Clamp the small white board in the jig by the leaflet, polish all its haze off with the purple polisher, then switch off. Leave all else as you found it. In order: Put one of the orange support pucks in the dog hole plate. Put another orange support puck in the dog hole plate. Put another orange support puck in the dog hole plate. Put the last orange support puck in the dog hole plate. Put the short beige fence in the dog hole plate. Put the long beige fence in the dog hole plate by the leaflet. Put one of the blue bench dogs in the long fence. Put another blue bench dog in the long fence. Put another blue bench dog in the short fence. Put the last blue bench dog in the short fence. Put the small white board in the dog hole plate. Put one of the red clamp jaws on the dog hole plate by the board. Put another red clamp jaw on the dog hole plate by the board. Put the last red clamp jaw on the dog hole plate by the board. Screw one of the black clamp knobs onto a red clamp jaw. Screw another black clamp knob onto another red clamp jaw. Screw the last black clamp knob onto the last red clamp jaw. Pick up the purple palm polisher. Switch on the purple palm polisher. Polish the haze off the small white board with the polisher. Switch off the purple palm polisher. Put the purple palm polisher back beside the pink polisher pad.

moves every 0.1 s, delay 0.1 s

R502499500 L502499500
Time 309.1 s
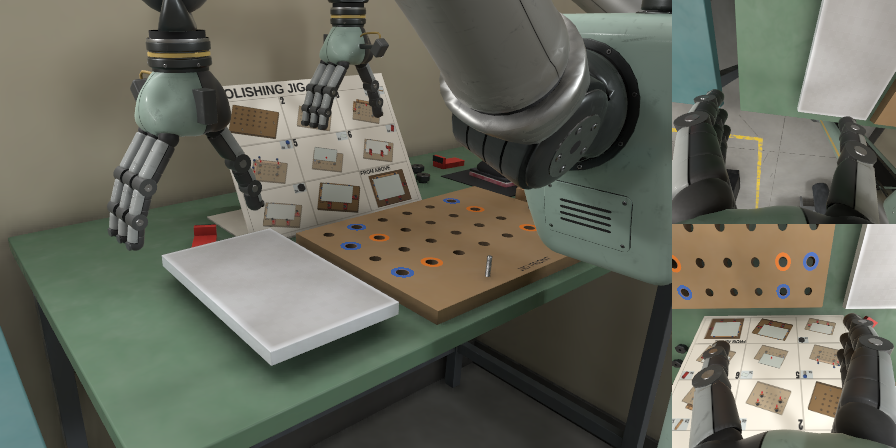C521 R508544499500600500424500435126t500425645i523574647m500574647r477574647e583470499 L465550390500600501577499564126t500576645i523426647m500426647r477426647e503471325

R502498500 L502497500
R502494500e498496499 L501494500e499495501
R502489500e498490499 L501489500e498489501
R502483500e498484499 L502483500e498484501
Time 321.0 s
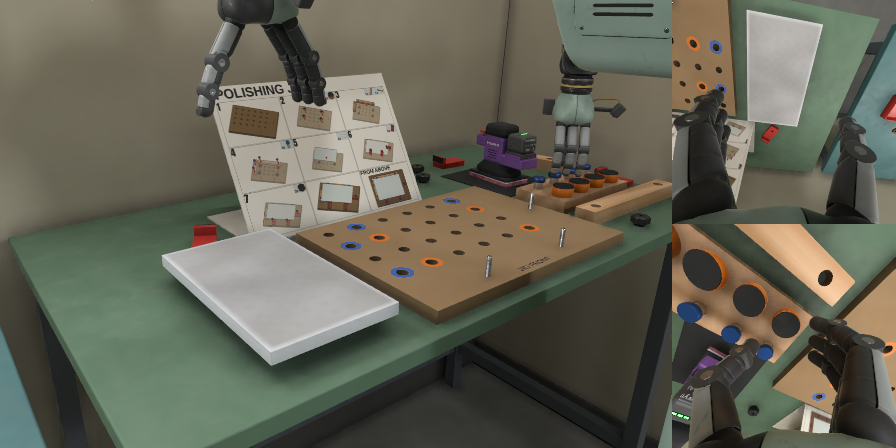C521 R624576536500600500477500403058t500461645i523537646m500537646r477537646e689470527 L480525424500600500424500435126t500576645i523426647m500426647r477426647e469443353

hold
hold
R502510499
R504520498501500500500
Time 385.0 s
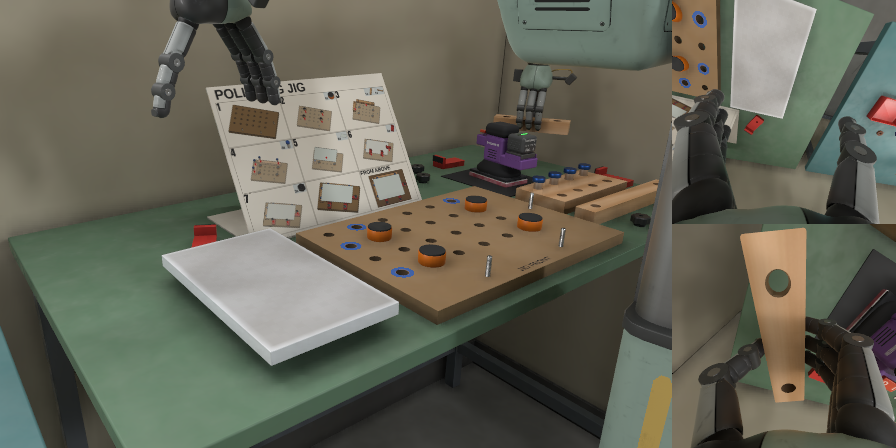C521 R633564622500600500466500406037t500473644i523527647m500527646r477527647e653466553 L466525424500600500431500427126t500576645i523426647m500426647r477426647e464442352

R468467461500469500500
R461482453500471499500
R459493451500474499500e509498494
R458498450499476500500e504497498
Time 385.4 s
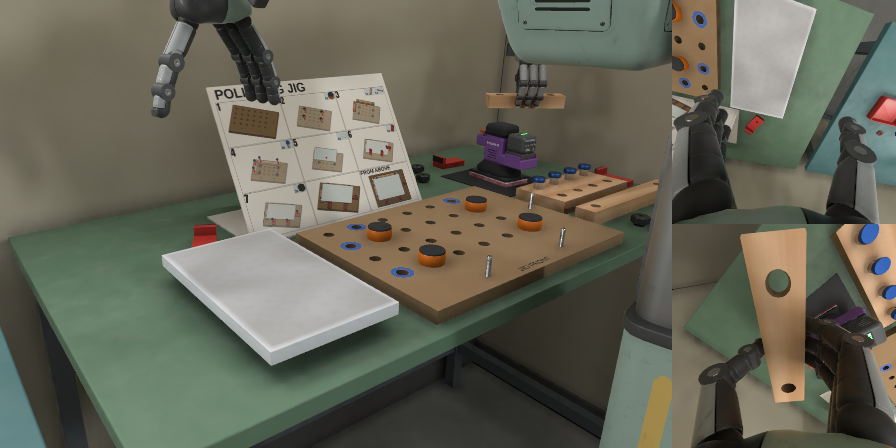C521 R617553603500600501514501401037t500473644i523527647m500527646r477527647e663464549 L467524424500600500431500427126t500576645i523426647m500426647r477426647e464442352

R456499450499476501500e497498501
R457499450500475500500e492497504
R458499450500475500500e486496507
R458498450499476501500e483492508
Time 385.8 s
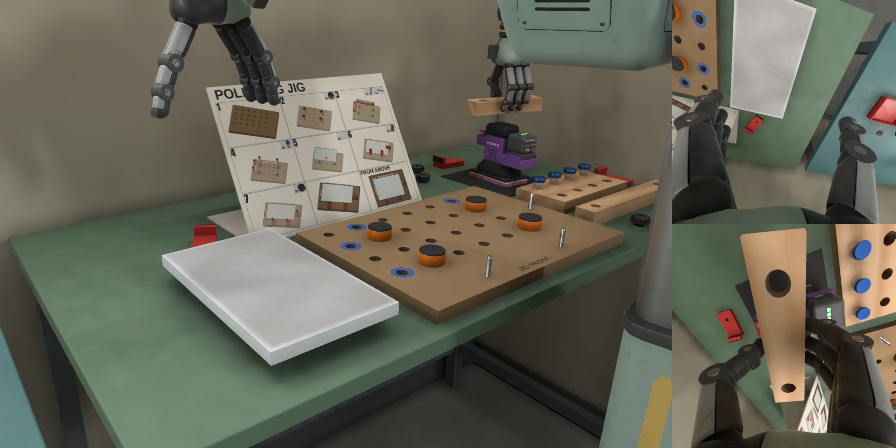C521 R600553584500600501545501411037t500473644i523527647m500527646r477527647e661463550 L466525424500600500431500427126t500576645i523426647m500426647r477426647e464441352

R458499449499476501500
R458498451500476500500
R457498450499476500500
R458499450499476500500
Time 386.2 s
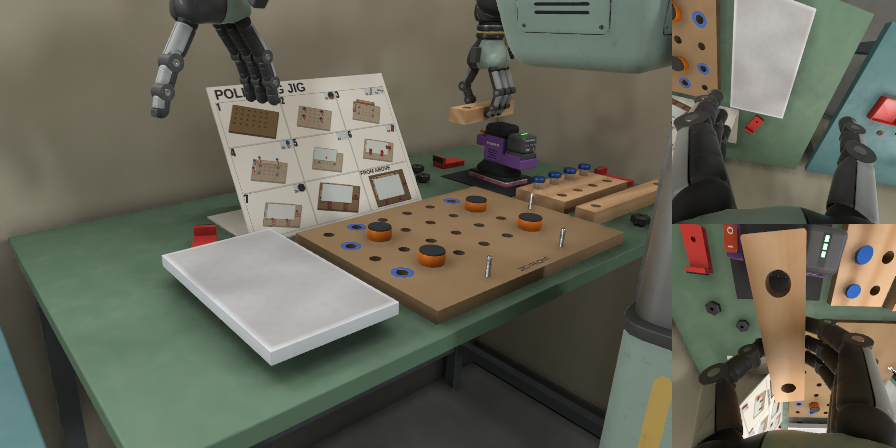C521 R582553563500600501574500433037t500473644i523527647m500527646r477527647e649458555 L466524424500600500431500427126t500576645i523426647m500426647r477426647e464442352

R458499451500476500500
R458499451500476500500e445487510
R458499450499476500500e442487507
R459499451499476500500e439491502
